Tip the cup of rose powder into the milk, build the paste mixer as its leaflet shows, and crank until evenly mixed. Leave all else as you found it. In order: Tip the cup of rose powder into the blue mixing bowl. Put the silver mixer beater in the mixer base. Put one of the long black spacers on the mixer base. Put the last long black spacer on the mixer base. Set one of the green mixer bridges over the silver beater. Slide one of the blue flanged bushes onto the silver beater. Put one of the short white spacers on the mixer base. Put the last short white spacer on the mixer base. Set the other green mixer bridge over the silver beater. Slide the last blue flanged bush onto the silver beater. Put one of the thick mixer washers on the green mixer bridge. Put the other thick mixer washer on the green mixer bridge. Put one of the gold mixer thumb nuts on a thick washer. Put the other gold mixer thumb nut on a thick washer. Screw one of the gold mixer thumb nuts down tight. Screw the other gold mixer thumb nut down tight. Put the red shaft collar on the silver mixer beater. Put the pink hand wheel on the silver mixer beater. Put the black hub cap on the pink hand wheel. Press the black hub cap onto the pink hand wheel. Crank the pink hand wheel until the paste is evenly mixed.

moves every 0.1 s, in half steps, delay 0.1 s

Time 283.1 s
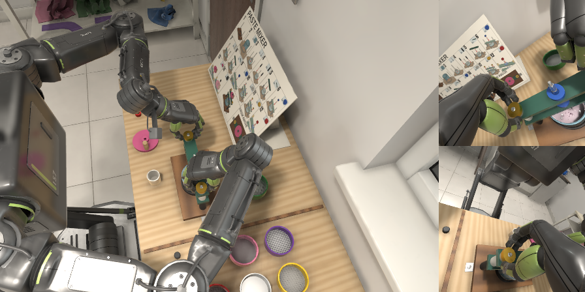C558 R491686336496600502404496528026t515526625i524567626m506566626r490540566l478539559e484645268 L480685378505600501404505473026t515474624i524433625m506433625r490460566l478461559e432646444

R497498497500592500500t500503499i500499499m500498499 L498498501502590501500t502480494i499509497m499510496
R499500498500598500500t501512497i499496498m500495498r500500499l500500499e470504409 L500498500502600501500t500482495r500500497l501499497
R501498498500594500500t502520495i499493498m499491497r500500497l500500497 L500498500500596500500i499511498m500510497r500500497
R499498498502590501500t503523493i499490497m499488496l501500497 L500498500498590499500t499483495l500500498
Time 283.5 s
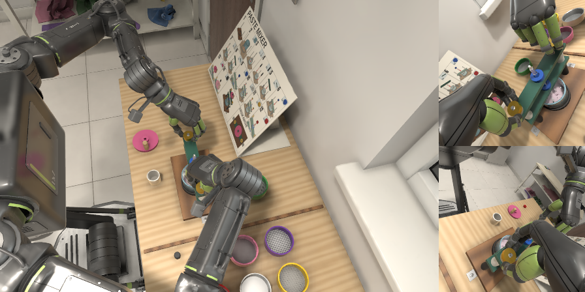C558 R491686336498600502438497578023t514527624i523565625m507566625r490540565l478540559e480646254 L480685378504600500406503534022t517471624i524434625m505435624r490460562l479460556e421645453

R498498499502586501500t503518495i499492498m499490497r500500497e469484436 L500496500498584499500t498486496i499509498m500507498r500500497l500500498
R498498499500584500500t503514496i499493498m500492497r500500497l501501498 L500496500498582499500t497487497i499507498m500506498l500500498
R498498499500580500500l501501498 L500498500501582498500t496486496r500499497l500499498
R498498499502580501500r500500497l500500498 L498498499501580498500t496484495i498509497m501507497l500499498
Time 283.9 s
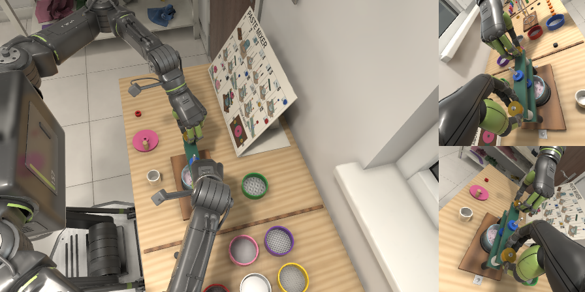C558 R491686336500600503497497600022t513529624i524565625m506566625r490540561l479540555e474643240 L481685378503600498444503583022t519471624i524434625m505435625r490460559l479460554e417643456

R498498499500580500500t505517495i498492498m500490496l500500498e494506492 L498498499500580500500t494482494i498511497m500508497r500499498l500499498
R498498499498582499500t506519494m499488495r500501497l500500498e504526509 L500498500500584500500m500508497
R500498500500586500500t508520494i498491497m499487495l500501498 L500498500500588500500t492482494i499510497r499499499l500499499
R500498500500592500500t510520494r500501498 L498498499500592500500t494483494
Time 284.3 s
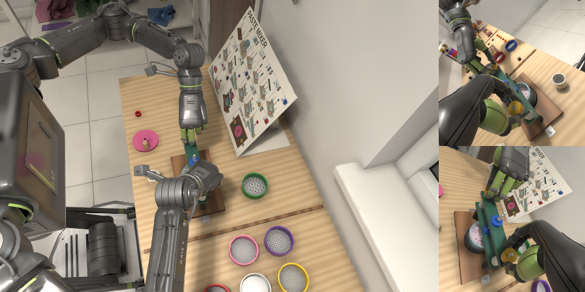C558 R491686336501600502561497579021t510529624i525564625m506567625r490541558l479541552e473645239 L481685378501600497510503599021t518471624i523433626m505436625r490459557l478459552e428647448

R500498500500602500500r500501499l500501499 L496500499500600500500e569492436
R500496500501600498500t507511498i498496499m500492498 L496500501500598500500t496490497i499507498m501504498
R498496499499586498500t502501500i499500500m500499500r500500501l500499501 L491498502502586501500t503499500i500502500m500499500e551482441
R493496502498562499500t501498500i500501500m500505501l500499501e526496567 L493498504502562499500t505503501i500499500m500496501
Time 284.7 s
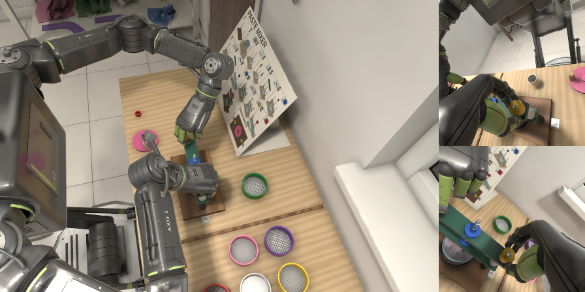C558 R491686335503600502596497528021t509529624i525565625m506564625r490541557l478541551e479647251 L482685377498600496567504575021t514471624i523432626m505438624r490458557l478458551e439646438

R492496506498530499500t501496500i500503500m500507501 L495498505502530499500t503504500i500496500m500494501r501500500
Rt502492500i500506500m500509500r500499502l500500501 Lt501506500i500494500m500492501r500500502l500501501
Rt504493501i499507500m500505500r500498503l500500502 L498500501t499506500m501492500l501503503
Rt504496500i499504500r500498503l501498503 L498498499500500500500t498504500i500498500m501496500r500501506l500501503
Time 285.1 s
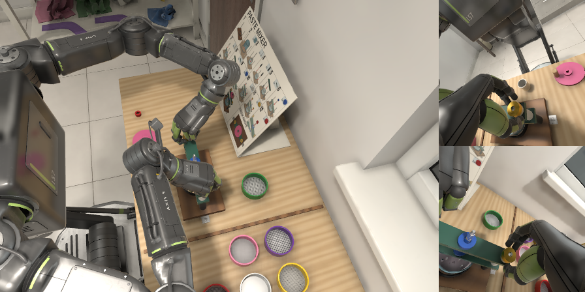C558 R490685336504600500600497508036t511521624i524572625m506573626r491540560l478540553e482647261 L481685378498600498580503560036t518478624i524427626m505428625r490458558l478460553e443644432

Rt503499500r499501504l501498503 Lr500501504l501501505
Rt502500500r500501504l501498503 Lt498500500l501501504
Rl500500502 Lt499500500r500500502l501501504
R498498499500480500500r500500502l500500502 L498500499500478500500r500500502l500500502
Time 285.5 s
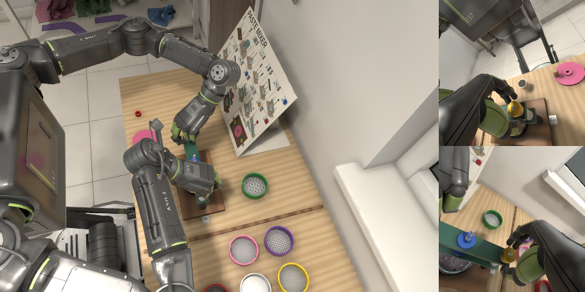C558 R491686336503600500600497508038t514520624i524573625m506573626r490540564l479538557e482647261 L481685378498600498580503559038t515479624i524426626m506427625r490459563l479461558e443644432

R499500498500450500500r500500502 L498500501500450500500r500500502
R499500498500424500500l500500501 L498498501501424498500r500500502l500500501
R499498498501406502500l500501501e460486409 L496496499501406498500
R497498497501402502500 L496496499500404500500e433498567
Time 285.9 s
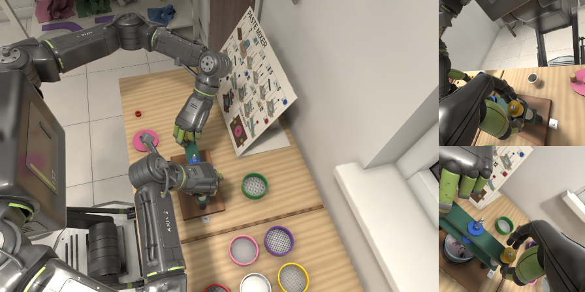C558 R491686336502600500587498549038t514520624i524573625m506573626r490540566l478538559e478646250 L481685378500600498547502588038t515479624i524426626m506427625r490459565l479461559e437645439

R499496498502410501500e469480444 L496496501498410499500
R501496498502414499500 L498498501498416499500
R502496501502418499500 L498498499498418499500
R502498501504420501500 L498498499500420500500
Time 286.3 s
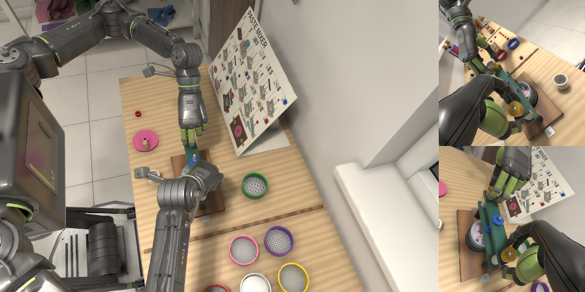C558 R491686336501600502530498595038t514520624i524573625m506573626r490540566l478539559e472642237 L481685378502600498474503596038t515479624i524426626m506427625r490459565l479461560e421643454

R500496500502420501500 L496498499500420500500
R500498500500420500500e520502532 L497498497498422499500
R498498501500420500500 L497498497500422500500e493518504
R498498501502416501500 L496498499500418500500
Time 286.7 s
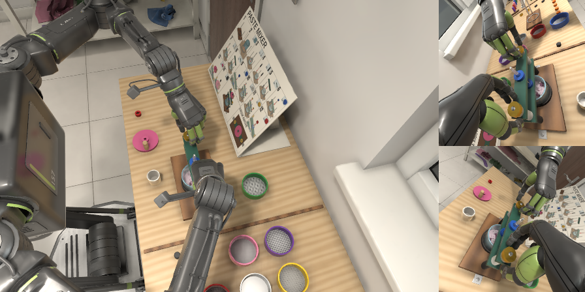C558 R491686336499600503478497597038t514520624i524573625m506573626r490540566l478539559e474643240 L480685378504600499429504571038t515479624i524426626m506427625r490459565l479461560e416640457

R498498499502414501500 L498500499500414500500
R498498499501408498500e533504579 L500498500500408500500
R499498502501400498500 L501498498500398500500
R499498502500404500500t501511500i500489500m500489499 L501498498500402500500t500489500i500512499m500511500
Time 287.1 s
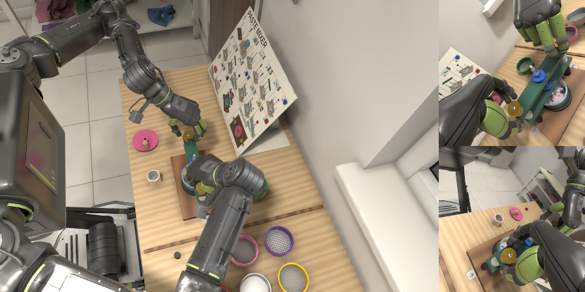C558 R491686336496600503416496553038t514520624i524573625m506573626r490540566l478539559e482645260 L480685378504600500400504501038t515479624i524426626m506427625r490459565l479461560e426645450

R498498501498418499500t501505499i500498500m500497499r500500499e519492584 L499498498500416500500t500496499i500504499m500502499
R498498499t500503500i500497500m500496500r499500500 L498498499502458501500t500498500i500504500m500503500e538490465
R496498499499518498500t500499500i500495500m500495500 L498498499502518501500m500501500
R497498497501566498500t500498500i500495500m500496500e487504439 L498498501502564501500t501491498i499505499m500506499r500500499l500500499
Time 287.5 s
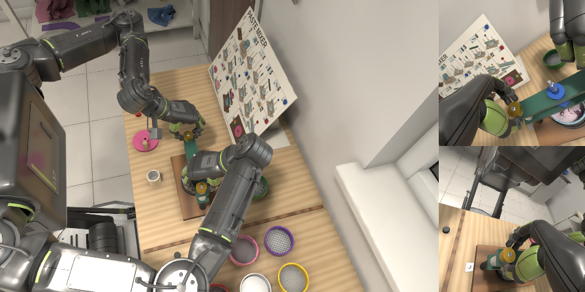C558 R491686336496600501404496528027t515525624i524567625m506566625r490540566l478539559e484645268 L481685378504600501404504473028t515475624i524433626m506432625r490459565l479461560e433645444

R497498497501592498500i500495500m500498500 L496498501502590501500t501482496i499509498m500509497r500500497l501500497
R499498498500598500500t501509498i499498499m500496498r500500499e471496407 L498498501500598500500t501480494i499510497m500509496
R501500498500594500500t501517496i499494498m499493497r501500497l501500497 L498498499498594499500i499511497r500500497l501499497
R501498498502588499500t502522494i498492497m499490496 L499498498498588499500t495483495m500508497r500500497l501500497
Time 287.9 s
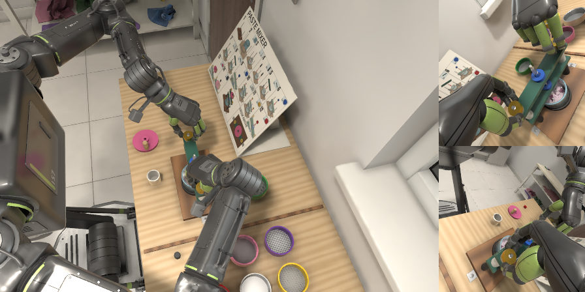C558 R491686336498600502444497583023t515527624i524564625m506566625r490540565l479539558e478644249 L480685378504600500409504540021t521470623i524434625m506435624r490459562l479461556e419643455

R501498498502584499500t502519495i498491497m499489496r500500497 L500498500500584500500t493485495m500509497l500500498
R501498498502582501500t505516496i498491497r500500497l501500498 L499496502500582500500t491484495r500500497l500500498
R501498498500582500500t508518495i498490497m500487495r500500497l501500498e479478463 L498498499498582499500
R501498498501582498500t511519495r500500497l500500498 L500498500498582499500t490484495r500499497l500499498e524502486
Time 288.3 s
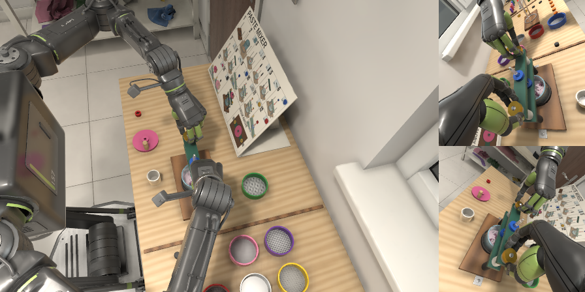C558 R491686336500600503503497600021t508529623i524564625m506565625r490540561l479539555e473641238 L480685378503600498449503586020t522470623i524435625m506435624r490459559l479461554e417643456

R496498499500580500500t512518495m500488495r500500497l500500498e491498485 L501498502500580500500
R494498498498582499500t514518495i498489496l500500498e502532507 L499498502502584501500t486484495i499509497l500499498
R499498498498588499500e511554528 L496498499500590500500t490484494m501507497r499499499l500499499
R502498499501598498500i497491497m499486494r500501498l500501498 L494500498499596502500
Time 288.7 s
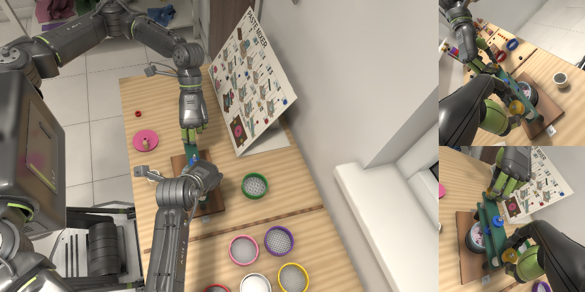C558 R490686336501600503553497585021t514529624i524562624m507567626r491540558l479539553e472643237 L481685378502600497501503600021t515470624i524432626m505436624r490459557l478459552e424643452

R505498495499604498500t505517495i498493498m498484494 L496500499502602501500t497485495i498512497r500499499l500499499
R504496493498600499500t500509498i499497499m499491497r500501500l500501500e541502587 L494500500502600501500t501493498i499507498m500503499e569494429
R503496490498588499500t496499500i501501500m500499500r500499501l500499501e534494582 L491498504503586503500t504502501i500501500m500498501r500501500l500501500
R501496488497552497500t497497500i500503500m501502500l500499501e519486546 L488498507503550503500t503505501i501499500m500494501r500501501l500501501
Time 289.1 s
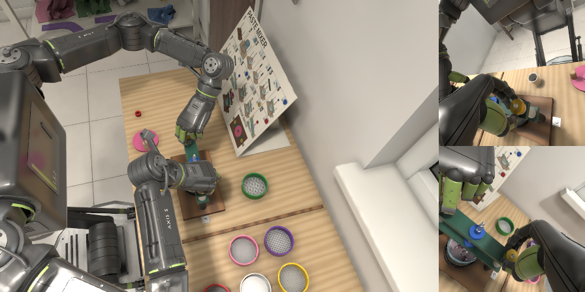C558 R491686337502600502598497522021t519529624i525561624m507567626r491540558l479540552e480648256 L482685377499600496571504570019t510469623i524431626m505438624r490458556l478459551e441644435

R498498491496492499500t498497500i500504500m500504500e498484485 L490498506504490501500t503506501i500497500m500494501
R499500496496442501500t498494500i499507500m500507500r500500502l500500502e480486437 L493500504504440499500t503507501i500494500m500492500r500500502l501500501
R499500496498412501500t498492500i499509500m499505499r500500504l501499502 L495500503502412499500t503507501i500497500m501493500r500502503l501500503
R499500496498402499500t498495500m499502499r500500503l501499505 L498498501500402500500r500501506l501501503
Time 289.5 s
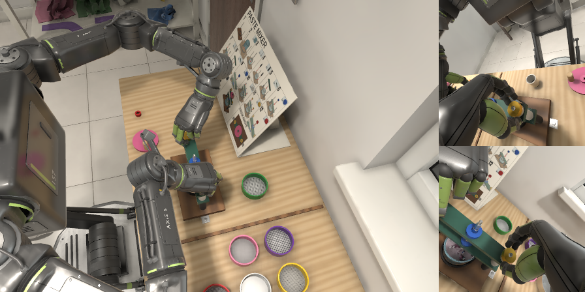C558 R491686336502600501590497543032t517524624i524568624m507573626r491539559l478539554e479646251 L481685378500600498553502585033t513476624i524427626m505430625r490459558l478459552e438644438

R499500498500406500500i500503501r499501504 L498496499498406499500r500500504l500501506
R500500500502412501500r499501504 L498498499500414500500m500500501r500500502e442488549
R502498499502414501500 L498498501500418500500r500500502
R501496498502416501500r500500502l500500501 L498498499498420499500r500500502
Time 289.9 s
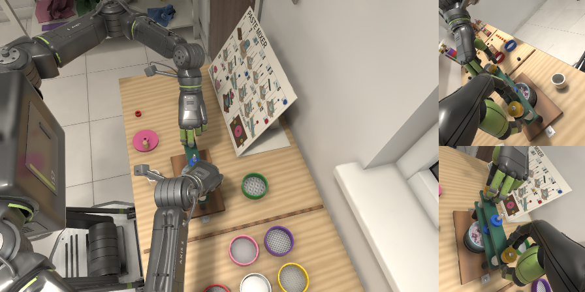C558 R491686336501600502534497594038t515520624i524573625m506574625r490540565l479539558e471644237 L481685378502600498479502598038t515480624i524427626m506427626r490460563l478460558e422642453

R500496500502420501500 L496498499498420499500r500500502l501500501
R499498502502420501500m500499500l500500501e518502527 L496498499500420500500r500500502
R500498500501420498500 L496498499500422500500e491510504
R500496500501420498500 L496500499500420500500
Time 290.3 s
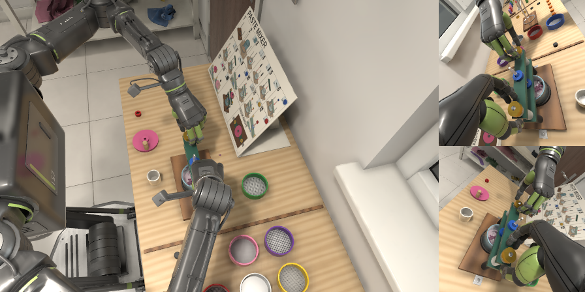C558 R491686336499600504482496598038t515520624i524573626m506573625r490540566l479538559e473644240 L481685378504600499433503574038t515480624i524427626m506427626r490460565l479461559e417639457

R498498501500418500500 L498500499500416500500
R498498501500414500500e532506575 L501496498500414500500
R498498499500406500500 L501496498500406500500
R498498499500402500500t500506500i499492500m500493500e529492593 L499498498501400498500t500493500i500508500m500508500
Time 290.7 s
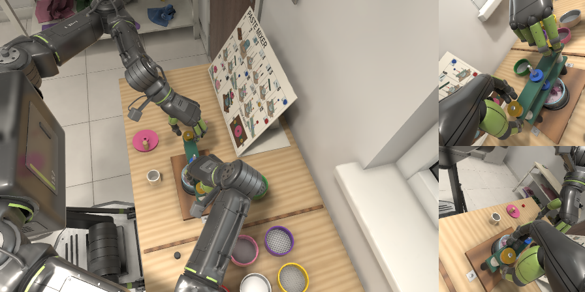C558 R491686336497600503426496567038t515520624i524573626m506573625r490540566l479538559e480646253 L480685378504600500402504518038t515480624i524427626m506427626r490460566l479461559e421643454

R499498502501412498500t500511500i499489500m500489500 L499498498501410498500t500497500i499502500m500502500
R500498500501432498500i500494500m500495500 L499498498500432500500t501490498i499505499m500505498r500500499l500500499
R496498499498462499500t500498500m500498500 L498498499502462501500t500496500i500506500m500506500r500500501l500501500
Rt500505498i499494498m500497498r500500499l500501500 L498498499t500500501i500505500m500505500r500500501
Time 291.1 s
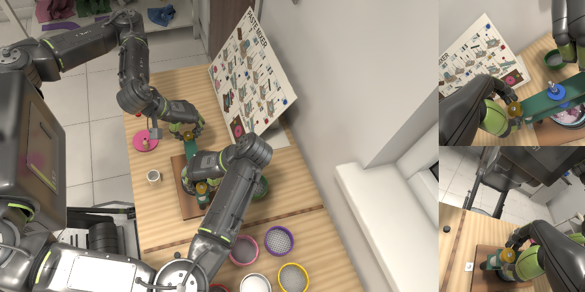C558 R491686336495600501401495513025t516526625i524566626m506566625r490540566l479538559e485645272 L480685378505600501409505459025t515474624i524433625m506433625r490460565l479461559e436645441

Rt500514496i499491497m500493497r500500497l501501498 Lt500501500i500500499m500499500
Rt501521494i498489497m500491497 Lt501491497i499502498m500502498r500499499l500499499
Rr500500497l501500497 Lt502482495i499506498m500506497r500500497l501500497
R498498499501516498500t502520494i498489497m499491497r500500497 L498498499500516500500t502479494i499509498m500509497l501500497
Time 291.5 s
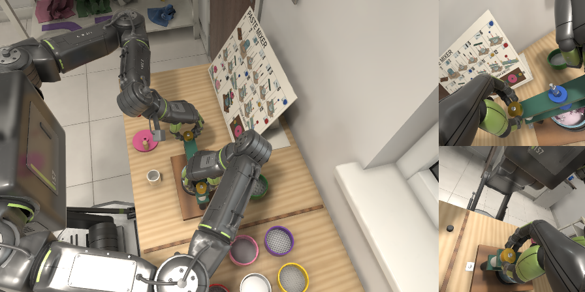C558 R491686336496600501401496513022t515527624i524564625m506564625r490540563l479539557e485645272 L480685378504600502409505458024t515473624i523434625m506434625r490460566l479461559e436645441

R498498499501544498500r500500497l500500498 L498498501500542500500t502481495i499509498r500500497l501500497
R499498498500572500500r500500497l500500498e486506434 L498498501500570500500i499510498m500509497r500500497
R500500500500592500500t505520494l500500498 L500498500500592500500t499481494i499511497r500500497l500500498
R500498500502598501500t508520494i498490497m500489496r500501497l500501498e472496410 L498498499500598500500t497481494r500500497l500500498
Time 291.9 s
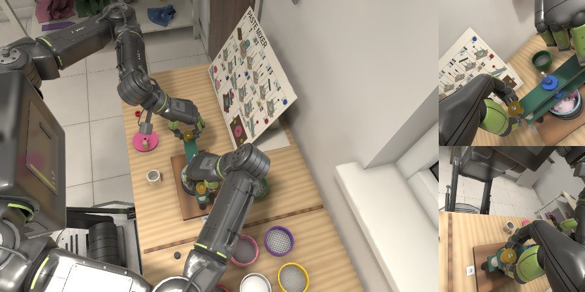C558 R491686336497600501414496550022t511527624i524563625m506565625r490540560l479539554e483646263 L480685378504600501400504496022t519471624i524434625m506435625r491460562l479461555e429644447

R499498498502592501500 L498498499498594499500t495482494r500500497l500499498e442482538
R499498498502586501500 L497498495498588499500
R501498498500584500500t512520495r500501499l500501498 L497498495498584499500t491482494i498513496m500505498r499499498l500499498
R497498495500582500500 L494496490498582499500
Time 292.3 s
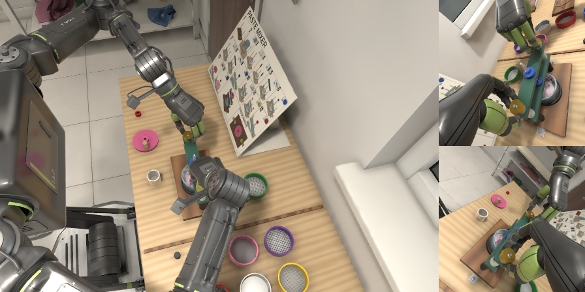C558 R491686336498600503465496594020t508528623i524564625m506563625r490541557l479540553e477644246 L481685380504600499420503560020t518470624i524432626m506439623r491460558l479460553e417641457

R493498494500566500500t515519494i498488496m499492496r499501499 L492496490498568499500t498484495i498516496m500501500
R489498495502534501500i498487496m499495498r499501499 L492496490498538499500t501485495r500499499l500499499
L490496491499514502500
R492498498498502499500t515519494m500493497r500502499l500501500
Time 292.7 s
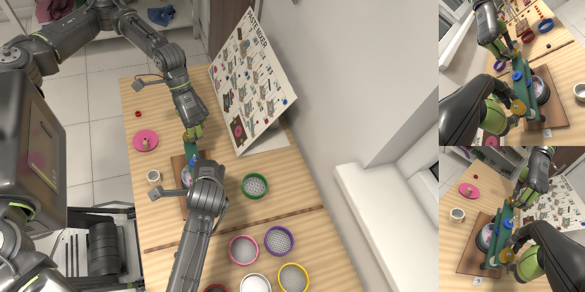C558 R492686336500600505502495600019t509529623i525564626m505563625r490542556l478541551e472642238 L482685379504600497448504586017t511468623i523433626m505440623r490459557l478459551e417642456

Lt505485495r500499499
Rt516519494i497486495
hold
hold
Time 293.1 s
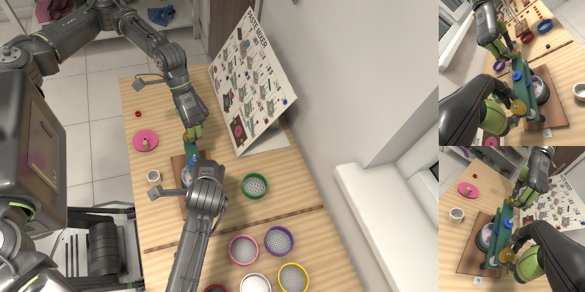C558 R492686336500600504503496600020t510529623i525564626m506563625r490543556l478542551e472642238 L482685379504600497449504586017t512468623i523433626m505440623r490458556l478459551e417642456

hold
hold
hold
hold
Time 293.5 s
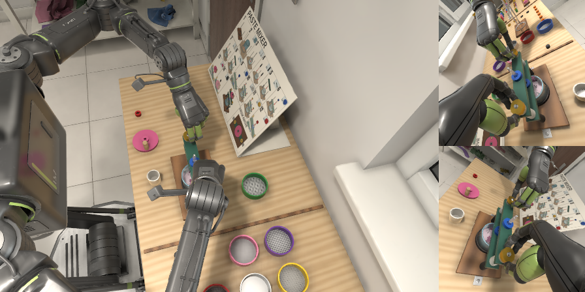C558 R492686336500600504503496600020t511529623i525565626m506563625r490543556l478542551e472642238 L482685379504600497449504586017t512468623i523433626m505440623r490458556l478459551e417642456

Lt506485495i499515495m501499500r500499500
hold
hold
hold
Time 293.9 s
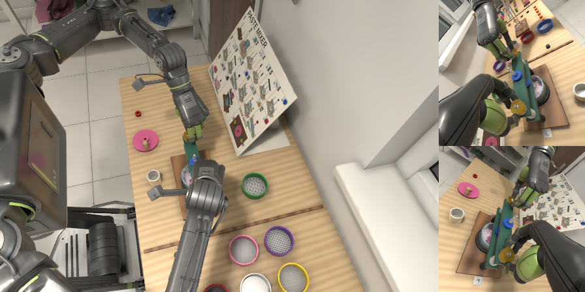C558 R492686336500600504503496600020t511529623i525565626m506563625r490543556l478542551e472642238 L482685379504600497449504586017t512469623i523433626m506440623r490457556l478459551e417642456

hold
hold
hold
Lt507485495
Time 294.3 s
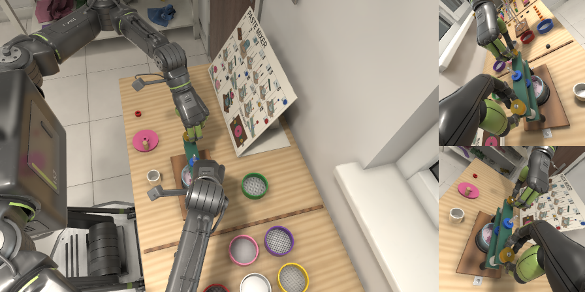C558 R492686336500600504503496600020t511529623i525565626m506563625r490543556l478542551e472642238 L482685379504600497449504586017t512469623i523433626m506440623r490457556l478459551e417642456

hold
hold
hold
hold
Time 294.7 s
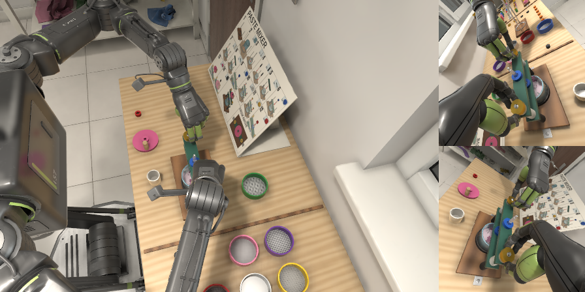C558 R492686336500600504503496600020t511529623i525565626m506563625r490543556l478542551e472642238 L482685379504600497449504586018t513469623i523433626m506440623r490457556l478459551e417642456

hold
hold
hold
Lt508484495i498516495
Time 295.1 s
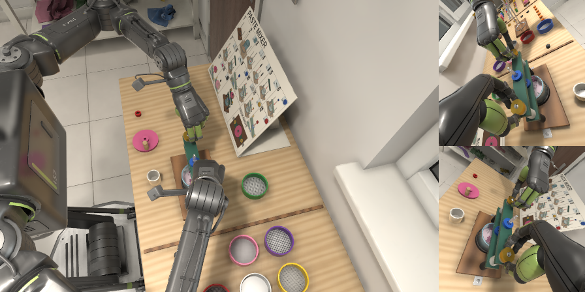C558 R492686336500600504503496600020t511529623i525565626m506563625r490543556l478542551e472642238 L482685379504600497449504586018t513469623i523433626m506440623r490457556l478459551e417642456

hold
hold
hold
hold
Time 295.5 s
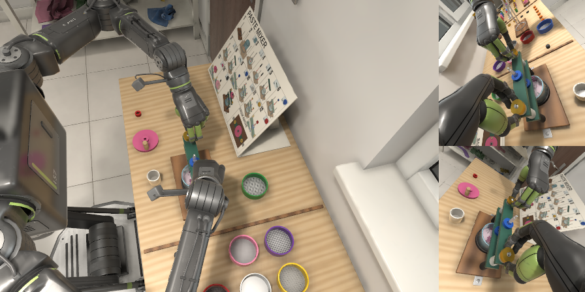C558 R492686336500600504503496600020t511529623i525565626m506563625r490543556l478542551e472642238 L482685379504600497449504586018t513469623i523433626m506440623r490457556l478459551e417642456

hold
hold
hold
hold
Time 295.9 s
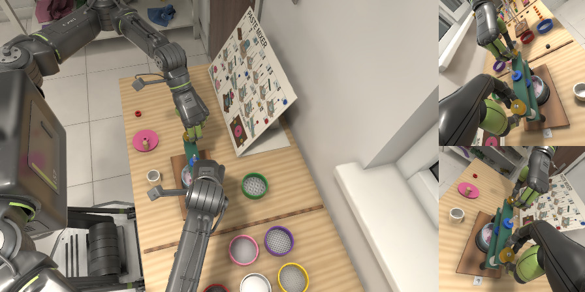C558 R492686336500600504503496600020t511529623i525565626m506563625r490543556l478542551e472642238 L482685379504600497449504586018t513469623i523433626m506440623r490457556l478459551e417642456

hold
hold
hold
Lt509484495m500499501
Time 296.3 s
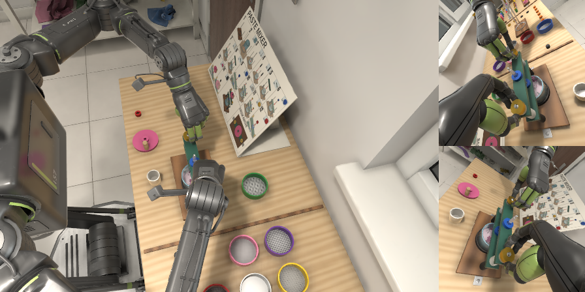C558 R492686336500600504503496600020t511529623i525565626m506563625r490543556l478542551e472642238 L482685379504600497449504586018t513469623i523433626m506440623r490457556l478459551e417642456

hold
hold
hold
hold
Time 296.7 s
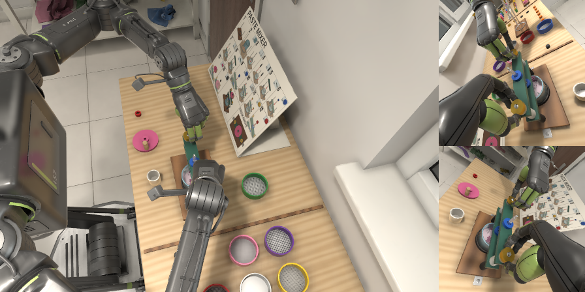C558 R492686336500600504503496600020t511529623i525565626m506563625r490543556l478542551e472642238 L482685379504600497449504586018t514469623i523433626m506439624r490457556l478459551e417642456

hold
hold
hold
hold
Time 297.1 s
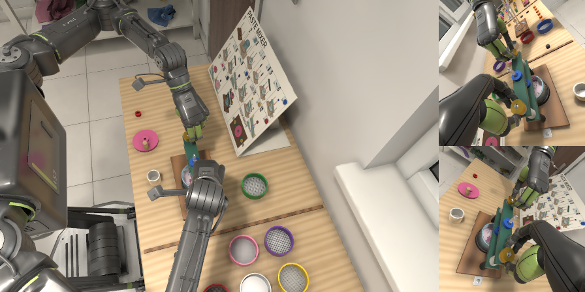C558 R492686336500600504503496600020t511529623i525565626m506563625r490543556l478542551e472642238 L482685379504600497449504586018t514469623i523433626m506439624r490457556l478459551e417642456

hold
hold
hold
hold
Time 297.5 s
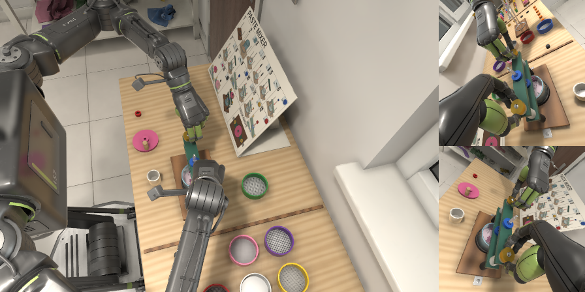C558 R492686336500600504503496600020t511529623i525565626m506563625r490543556l478542551e472642238 L482685379504600497449504586018t514469623i523433626m506439624r490457556l478459551e417642456

hold
hold
hold
hold
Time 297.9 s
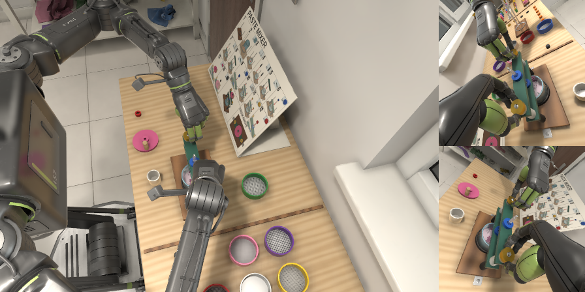C558 R492686336500600504503496600020t511529623i525565626m506563625r490543556l478542551e472642238 L482685379504600497449504586018t514469623i523433626m506439624r490457556l478459551e417642456

hold
Lt510484495i499516494m499500500
hold
hold
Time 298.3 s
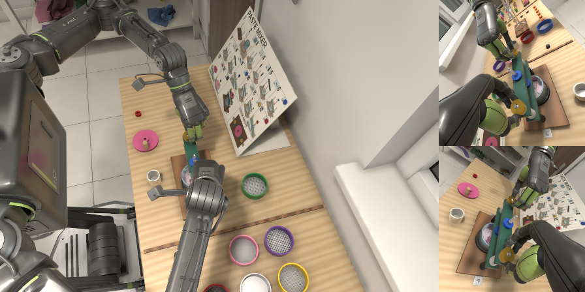C558 R492686336500600504503496600020t511529623i525565626m506563625r490543556l478542551e472642238 L482685379504600497449504586019t514469623i523433625m505439624r490457556l478459551e417642456

Lt509485495i498515495m500505497
hold
hold
Rt512515496i497489496m500495498 Lt507488497i500512497m500501500
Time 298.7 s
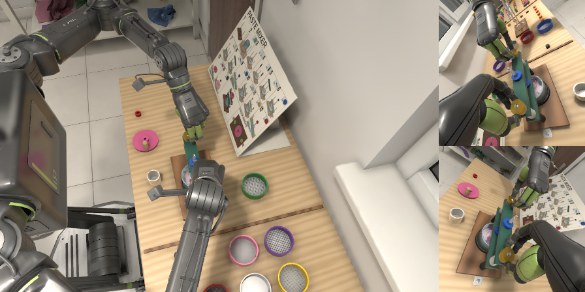C558 R492686336500600504503496600020t511529623i525565626m506563625r490543556l478542551e472642238 L482685379504600497449504586018t514469623i522433625m505441623r490457556l478459551e417642456

Rt504505499i499496499m500498499 Lt502496499i500504499m500500501
Rt500499500i500501500m500501500 Lt500501500i500499500m500499500
Rt500497500i500503500m500503500 Lt501503500i500497500m500497500
R495498497500500500500t501495500i500505500m500504500 Lt502505500i500495500m500495500
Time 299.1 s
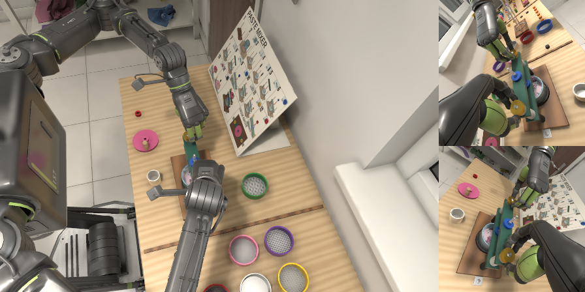C558 R492686336500600504503496600023t509527623i525566626m506565625r490543556l478542551e472642238 L482685379504600497449504586021t512471623i523431625m505440623r490457556l478459551e417642456

R497500497t504490501i500510500m500511500r500498504l501498503 Lt502510501i500490500m501486501r500501502l500500503
Rt504492501i499508500m500511500r500499503l501497504 Lt502511501i501495500m501485501r500502506l500501503
Rt503496501m501507500r500498506l500499503 Lt501506501i501499500m501489501r500501504l501502506
Rt502500500i499501500m501501500r500499504l500499502 Lm500498501
